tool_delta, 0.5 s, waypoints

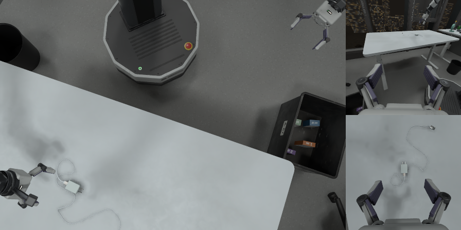R -390 933 -111, 38 91 -18, -43 0 -90, 96. L 453 936 379, -68 19 -71, -72 -1 69, 96. Camera 1108, 1 99 12, 100 -1 0

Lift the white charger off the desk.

R461500587 L406499517
